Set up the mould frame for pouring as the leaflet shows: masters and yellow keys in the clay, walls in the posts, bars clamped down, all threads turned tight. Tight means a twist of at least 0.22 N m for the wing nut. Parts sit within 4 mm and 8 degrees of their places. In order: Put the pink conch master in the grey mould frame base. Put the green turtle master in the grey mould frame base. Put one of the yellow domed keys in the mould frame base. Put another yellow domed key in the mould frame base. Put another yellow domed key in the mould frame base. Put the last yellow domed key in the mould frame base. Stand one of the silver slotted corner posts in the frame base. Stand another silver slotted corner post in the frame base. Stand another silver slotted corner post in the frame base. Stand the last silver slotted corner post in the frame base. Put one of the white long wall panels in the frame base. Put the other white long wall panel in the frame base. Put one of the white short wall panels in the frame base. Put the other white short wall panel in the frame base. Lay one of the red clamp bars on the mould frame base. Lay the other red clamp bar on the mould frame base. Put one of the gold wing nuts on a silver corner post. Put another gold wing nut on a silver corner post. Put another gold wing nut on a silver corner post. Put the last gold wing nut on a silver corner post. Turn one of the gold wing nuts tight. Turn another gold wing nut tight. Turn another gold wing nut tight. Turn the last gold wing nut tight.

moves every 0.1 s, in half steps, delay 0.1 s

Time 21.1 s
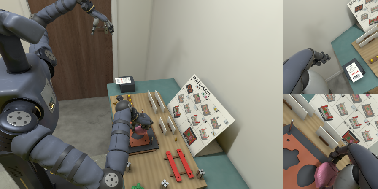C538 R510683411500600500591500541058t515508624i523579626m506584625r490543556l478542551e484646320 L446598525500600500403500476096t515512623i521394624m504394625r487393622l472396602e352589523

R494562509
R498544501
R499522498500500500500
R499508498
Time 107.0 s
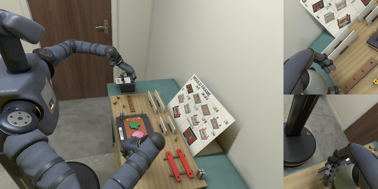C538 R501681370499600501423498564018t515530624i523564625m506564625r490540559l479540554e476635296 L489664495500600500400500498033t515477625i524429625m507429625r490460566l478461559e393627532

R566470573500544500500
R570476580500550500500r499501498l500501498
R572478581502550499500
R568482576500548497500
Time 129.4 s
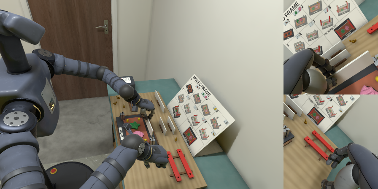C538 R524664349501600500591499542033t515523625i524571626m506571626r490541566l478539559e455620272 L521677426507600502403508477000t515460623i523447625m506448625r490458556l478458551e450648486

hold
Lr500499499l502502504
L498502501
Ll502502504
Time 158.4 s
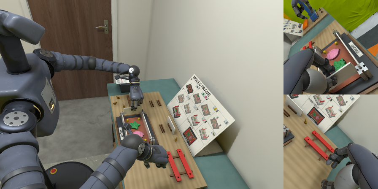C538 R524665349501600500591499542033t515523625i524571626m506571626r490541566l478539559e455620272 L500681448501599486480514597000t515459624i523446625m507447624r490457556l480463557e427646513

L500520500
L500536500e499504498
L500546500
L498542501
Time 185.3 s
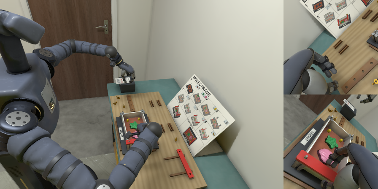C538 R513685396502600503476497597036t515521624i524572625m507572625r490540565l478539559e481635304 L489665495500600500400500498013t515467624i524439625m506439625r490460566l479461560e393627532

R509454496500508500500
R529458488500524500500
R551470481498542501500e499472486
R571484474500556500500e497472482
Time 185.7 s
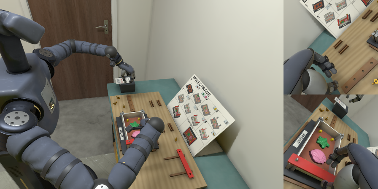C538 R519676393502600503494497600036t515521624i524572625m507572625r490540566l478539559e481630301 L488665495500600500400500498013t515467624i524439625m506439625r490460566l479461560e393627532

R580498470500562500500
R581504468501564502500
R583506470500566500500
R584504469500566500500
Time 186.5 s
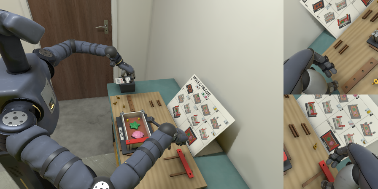C538 R555676380502600502579497562036t515521624i524572625m507572625r490540566l478539559e482627303 L488664495500600500400500498013t515467624i524439625m506439625r490460566l479461560e393627532

R581522471499564498500e521496542
R566546478499552498500
R545568483499536498500
R523568490499520498500
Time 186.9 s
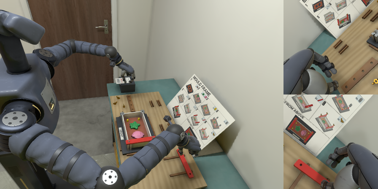C538 R569684375503600501596497527036t515521624i524572625m507572625r490540566l478539559e486630311 L488665495500600500400500498013t515467624i524439625m506439625r490460566l479461560e393627532

R508554497
R500530500
R498512501
hold
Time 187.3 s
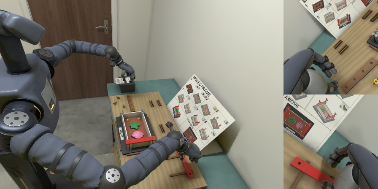C538 R570691374503600501597497524036t515521624i524572625m507572625r490540566l478539559e486633313 L488665495500600500400500498013t515467624i524439625m506439625r490460566l479461560e393627532

hold
R500516500t500502500i500498500m500499500
R500528500t500506499m500498500r500500499
R500538503t500502500m500499500r500501500
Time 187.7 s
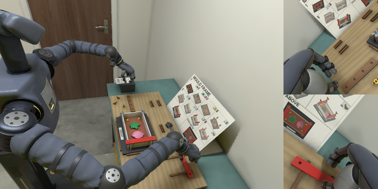C538 R570694374503600500597497524032t515523624i524570625m507571625r490540566l478539559e486634314 L488665495500600500400500498013t515467624i524439625m506439625r490460566l479461560e393627532

R500538503500502500500t500506499i500498500m500497499r500500499
R498534501t500498500i500500501m499500500r500500501
R500526500500500500500i500501500
R500518500i500501500m500501501
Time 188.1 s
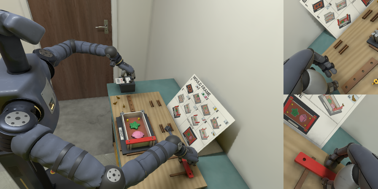C538 R570701375503600500597497524030t515525624i524570626m506570625r490540566l478539559e486637316 L489665495500600500400500498013t515467624i524439625m506439625r490460566l479461560e393627532

hold
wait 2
Rt500504501i500495500m500494500
hold
Rt500504500i500495500m500494500
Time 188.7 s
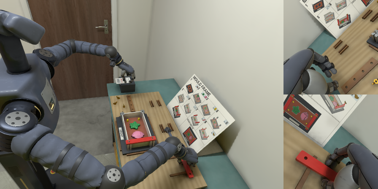C538 R570702375503600500597497524028t515525624i524568625m506567626r490540566l478539559e486638316 L488665495500600500400500498013t515467624i524439625m506439625r490460566l479461560e393627532

Rt500506500i500495500m500494500
Ri500495500m500494500
Rt500501500i500495500m500499500
Rt500508498i499497499m500495498r500500499
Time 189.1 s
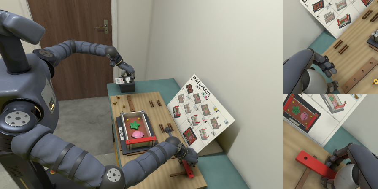C538 R570702375503600500597497524021t515527625i524563626m507563627r490540566l478539559e486638316 L488665495500600500400500498013t515467624i524439625m506439625r490460566l479461560e393627532

Rt501517495i499494498m499492496r500500497l501500498
Rt502524492i498491497m499489495
Ri499491497r500500497l501501497
R500492500t502523492i498489496m500488495r500500497
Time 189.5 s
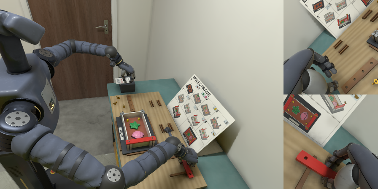C538 R570702375503600500597497524019t515529624i524563626m506562626r490540563l479539557e486638316 L489665495500600500400500498013t515467624i524439625m506439625r490460566l479461560e393627532

R498476501r500500497l501500498e505478494
R495462504500498500500r500500497l500500498
R490452507500494500500
R482450519500488500500r500500497l500500498 L499502498
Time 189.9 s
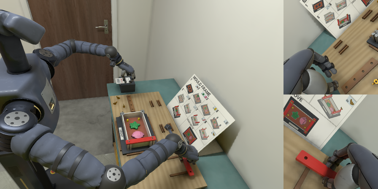C538 R569694375503600500597497526018t515529624i523562625m507562626r490540560l479540554e486634314 L489665495500600500400500498013t515467624i524439625m506439625r490460566l479461560e393627532

R468452534500480500500
R453462548500470500500r500501498l500501498
R440476563500462500500
R432486572500456500500
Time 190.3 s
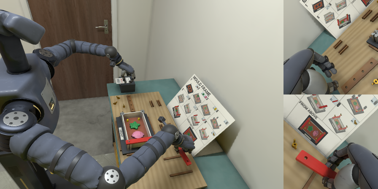C538 R560686385504600501589496545018t515529624i523562625m507562626r490541558l479541552e486631311 L488665495500600500400500498013t515467624i524439625m506439625r490460566l479461560e393627532

R427492576501454502500r499501499l500501499e504492505
R425494577501452502500
R426494578500452500500
R426494578500452500500r500501499
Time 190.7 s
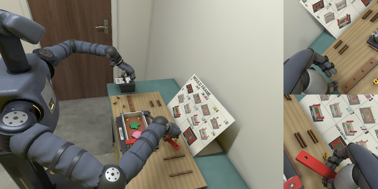C538 R544684402503600502568497574018t515529624i523562625m507562626r490541557l478542551e487631314 L489665495500600500400500498013t515467624i524439625m506439625r490460566l479461560e393627532

R427494576500454500500
R427492576500454500500
R427492576501452502500e512496539
R428494577501452502500e513494548
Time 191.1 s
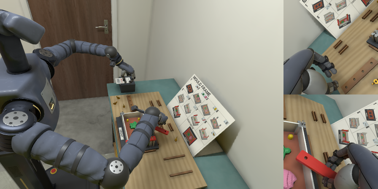C538 R528682419502600503538497593018t515529624i523562625m507562626r490542556l478542551e489631321 L488665495500600500400500498013t515467624i524439625m506439625r490460566l479461560e393627532

R428494577500454500500
R427494576500454500500
R427494576500454500500
R430496573500456500500
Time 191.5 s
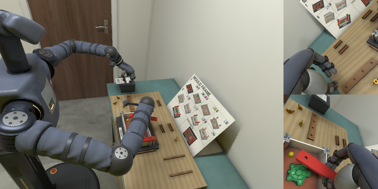C538 R512681436502600503503497600018t515529624i523562625m507562626r490542556l478542551e491632334 L489665495500600500400500498013t515467624i524439625m506439625r490460566l479461560e393627532

R435498567500458500500
R448506554501466502500
R467514535501478502500
R483514518500488500500
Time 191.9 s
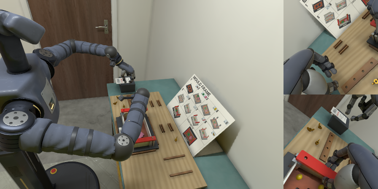C538 R501681448500600503478497598018t515529624i523562625m507562626r490542556l478542551e491635346 L488665495500600500400500498013t515467624i524439625m506439625r490460566l479461560e393627532

hold
hold
R499502498
hold
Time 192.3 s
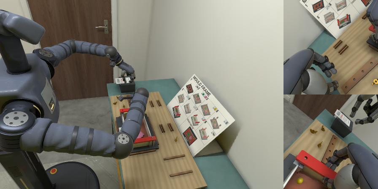C538 R500682448500600503476497597018t515529624i523562625m507562626r490542556l478542551e490635347 L489665495500600500400500498013t515467624i524439625m506439625r490460566l479461560e393627532

Rm499487495r500501499l501499503
hold
hold
Ri499490497l501499502
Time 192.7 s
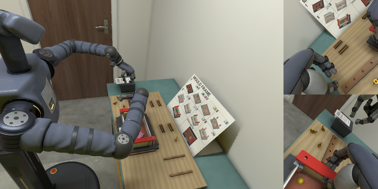C538 R500682448500600503476497597018t515529624i523562625m507562626r490543556l479541554e490635347 L489665495500600500400500498013t515467624i524439625m506439625r490460566l479461560e393627532

Rm499489495
hold
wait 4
R500504500
R497508500502500499500
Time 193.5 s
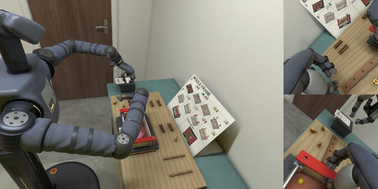C538 R500682448500600503476497597019t515529624i524563625m507562626r490543556l479540555e490635347 L488665495500600500400500498013t515467624i524439625m506439625r490460566l479461560e393627532

R497510500503500498500
R499510498e502494496
R502510499
R502510499
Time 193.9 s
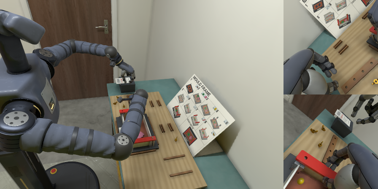C538 R500684448502600505476496597019t515529624i524563625m507562626r490543556l479540555e490635346 L489664495500600500400500498013t515467624i524439625m506439625r490460566l479461560e393627532

hold
R500504500
hold
hold
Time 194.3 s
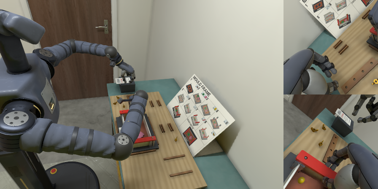C538 R500685448502600505477496597019t515529624i524563625m507562626r490543556l479540555e490636346 L488665495500600500400500498013t515467624i524439625m506439625r490460566l479461560e393627532

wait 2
R500504500
R498506501
R498506501
hold
R500502497
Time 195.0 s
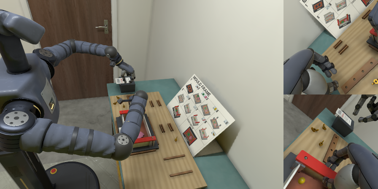C538 R500686449502600505476496597019t515529624i524563625m507562626r490543556l479540555e490636346 L488665495500600500400500498013t515467624i524439625m506439625r490460566l479461560e393627532

R502502496
R502502499
hold
R497502500
hold
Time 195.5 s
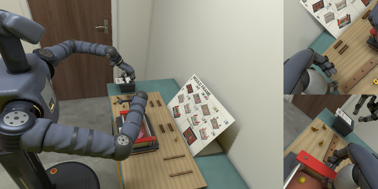C538 R500686448502600505476496597019t515529624i524563625m507563626r490543556l479540555e490636346 L488665495500600500400500498013t515467624i524439625m506439625r490460566l479461560e393627532

R500504500
R500506500
R500510500
R500510500
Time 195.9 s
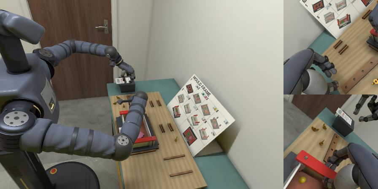C538 R500687448501600505476496597019t515529624i524563625m507563626r490543556l479540555e490637346 L488665495500600500400500498013t515467624i524439625m506439625r490460566l479461560e393627532

hold
hold
hold
Lt500505501i500493502m500503498
Lt499518503i498478503m499514485
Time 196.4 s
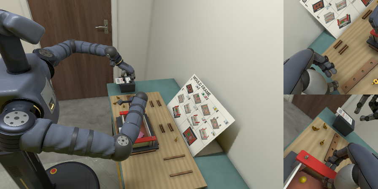C538 R500688448502600505476496597018t515529624i524563625m507562626r490543556l479540555e490637346 L488665495500600500400500498014t515468624i524438626m506440625r490460566l479461560e393627532

Lt500534501i496465501m499518468
Lt500537498i492464497m500512459
Lt501528496i494476495m501502468
Li496489497m501499482
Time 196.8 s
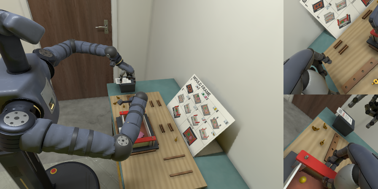C538 R500688448502600505476496597018t515529624i524563625m507562626r490543556l479540555e490637346 L488665495500600500400500498064t515506624i517398625m506457582r490460566l479461560e393627532

Lm500500493
Lm500501497
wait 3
Rt501512497i499495499m500494498l500499501 Lt500486502i500514502
Rt500501500i500499500m500499500l500500501 Lt500483502i500517502
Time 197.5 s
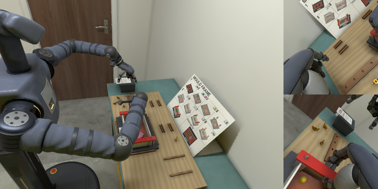C538 R500688448502600505476496597019t515529624i524563625m507562626r490543556l479540555e490637346 L488665495500600500400500498071t515512623i516395624m506457574r490460566l479461560e393627532

Rt500499500i500501500m500501500l500501500 Lt500485501i500515501
R500504500t500497500i500503500m500503500l500501499 Lt500489500i500511500
Rt500497500i500504500m500504500 Lt499489500i499511500
Rt500494499i500507499m500508499r500499502l501500501 Lt500487500i500511500
